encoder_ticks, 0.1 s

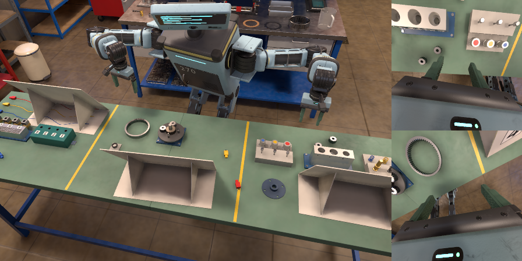R joints 127 61 -82 128 104 -100 68, 387 -258 176, 1 0 -100, 0 -100 0, 110. L joints 118 125 -75 115 96 -98 -1, 212 620 168, 13 2 -99, 13 -99 0, 60. Torso joints 405. Base. Camera 1221 633 1055, -60 -35 -72, -48 88 -3
3490,2741,1116,3502,3230,913,2827,110,3396,3466,1198,3359,3145,933,2032,60,405,0,0,2048

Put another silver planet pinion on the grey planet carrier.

3490,2741,1116,3502,3230,913,2827,110,3405,3480,1160,3274,3107,959,1996,60,405,0,0,2048
